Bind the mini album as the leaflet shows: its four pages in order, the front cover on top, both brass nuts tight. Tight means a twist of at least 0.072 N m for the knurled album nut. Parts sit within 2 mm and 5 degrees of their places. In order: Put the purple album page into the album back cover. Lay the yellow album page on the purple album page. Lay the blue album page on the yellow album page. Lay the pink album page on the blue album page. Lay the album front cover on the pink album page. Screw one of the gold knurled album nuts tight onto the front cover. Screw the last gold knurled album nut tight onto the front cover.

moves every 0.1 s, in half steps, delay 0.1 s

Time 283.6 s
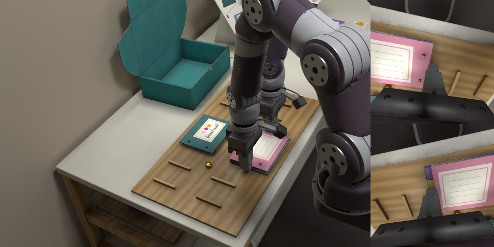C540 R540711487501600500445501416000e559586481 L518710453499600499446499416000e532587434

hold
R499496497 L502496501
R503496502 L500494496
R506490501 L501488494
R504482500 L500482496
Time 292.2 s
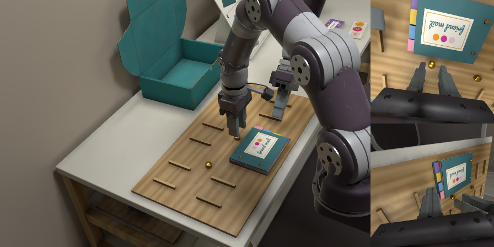C540 R546706495468581452455442432000e582594502 L516705486500600500445501417031e534593446

hold
hold
L497510498
L495522497
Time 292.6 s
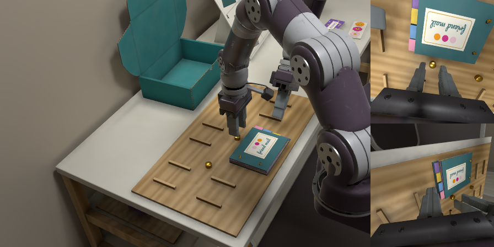C540 R546706495467581452456442432000e582595503 L516705486500600501445501417031e534594446

L497530496
L499528497
L501522498
L501512498
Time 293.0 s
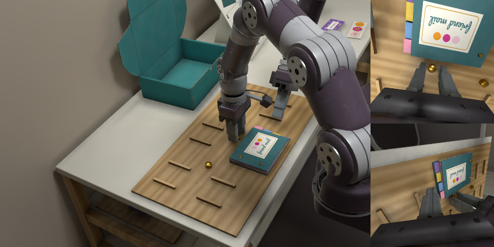C540 R546706495468581452456442432000e582594503 L515711486500600501445501417031e532598448

hold
L499500497
L499498497500500500469
hold
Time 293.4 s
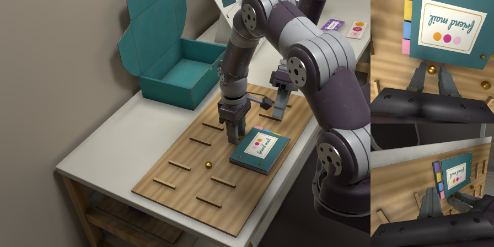C540 R546706495468581452456442432000e582594503 L515713486500600501445501417030e532599449

hold
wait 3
L501486498
L502472497
L501460487
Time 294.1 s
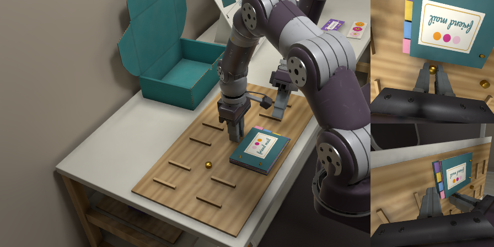C540 R546706495468581452456442432000e582594503 L515710486500600501445501417017e532597448

L501458473
L500466450
R500498496 L500480429497500501500
R493500484 L500490418
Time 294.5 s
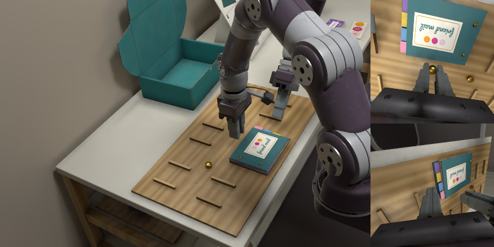C540 R546706495468581452456442432000e582594503 L515704477500600501445501417017e533589441

R484502468 L501496416
R470502447 L501500432
R460502432498500499500 L499502452
R464504437 L500506475
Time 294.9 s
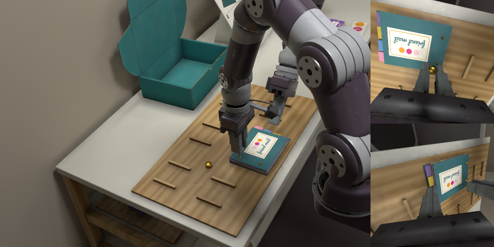C540 R540707486468582452455442432000e578595497 L515703463500600500445500417017e532585435

R475502454 L500508491
R488500477500502500500
R496498491
hold
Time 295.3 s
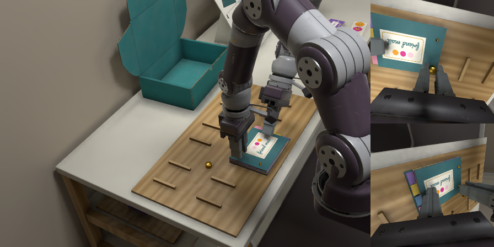C540 R537708480469582452454443432000e576595493 L515705462500600500445500417017e532586435

hold
R501506503 L501502498
R503516504499498502500 L501508498
R501518503 L500512500
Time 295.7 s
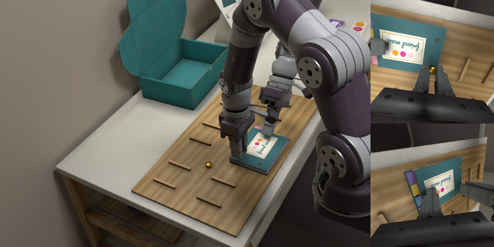C540 R537708480468582452455442432000e575596493 L515705462500600500445500417017e532586435

R502516501 L500514500500508500500
R502516501503500499500 L500510500500546500500
L501504498500580500500
L501500498500566500500
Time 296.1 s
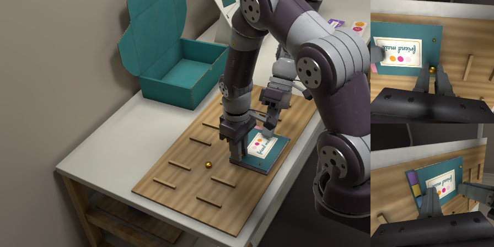C540 R537709480468581451456441432000e575598495 L515708462500600501423500436017e531588437

hold
hold
hold
L501502498
L501504498500508500500
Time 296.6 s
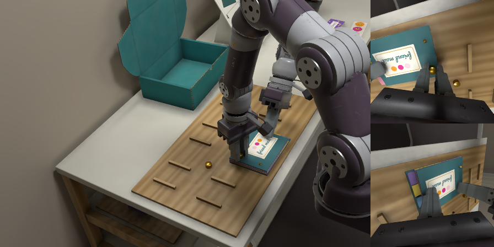C540 R537709480467581451456441432000e575598495 L515708462500600501416500446017e531588437

L501504498500546500500
L501504498500580500500
L501504498497566501500
hold
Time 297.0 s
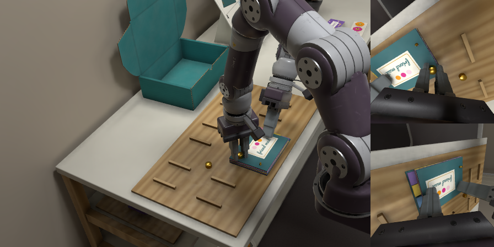C540 R537709480467581451456441432000e575598495 L515708462500600501402500482017e531588437

L499504497500506500500
hold
hold
L499498497
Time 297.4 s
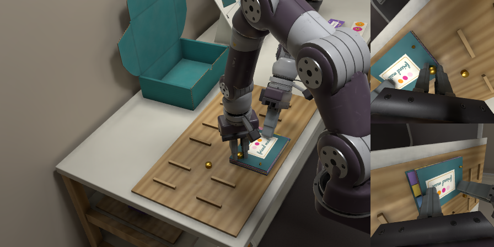C540 R537709480467581451456441432000e575598495 L515708462500600501401500485017e531588437

L499494497
hold
hold
R502512501 L501496498498500499510
L501498498498498499503
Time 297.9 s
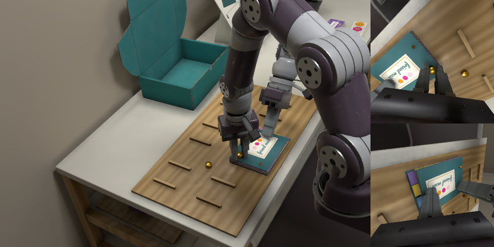C540 R537709480468581451456441432000e575598495 L515708462500600501401500485017e531588436

L503498490498484499500
R500510500 L507498483497470501500
L511498488498464499500
L511500501500462500500
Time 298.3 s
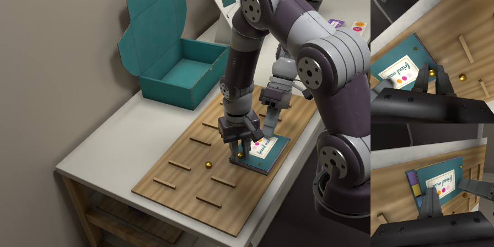C540 R537709480468581451456441432000e575597494 L516707460500600500404500471020e531587436

L498500520498460499500
L488500534498462499500
L481500526500462500500
L484500505503462499500
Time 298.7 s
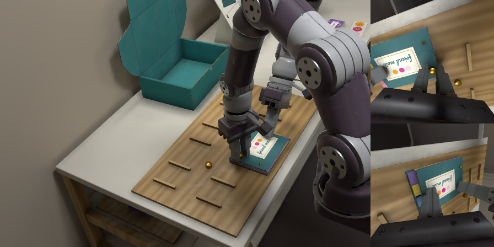C540 R537709480468581451456442432000e575597494 L514707464500600499416499446021e530588438

L504500480503462499500
L524500470500462500500
L526500482498462499500
L516500504498466499500
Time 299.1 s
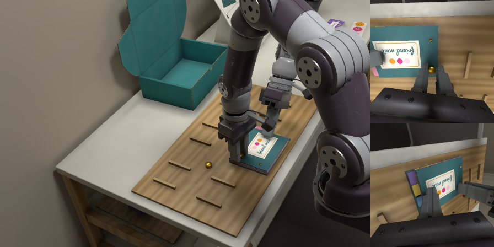C540 R537709480468581451456441432000e575597494 L515707461500600500432500427020e531587436

R502512501 L493500521500478500500
L472500526
L470500517
L484500500
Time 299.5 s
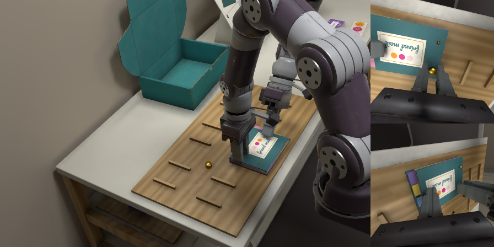C540 R537709480468581451456442432000e575597494 L514707463501600499445500416020e530589437

L510500483
L530500475
L531500485
L517500503
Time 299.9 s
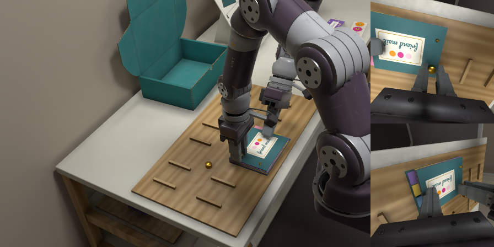C540 R537709480468581451456441432000e575597495 L515707461500600500445501417021e531587436

L489500519
L470500525
L470500517
L484500500
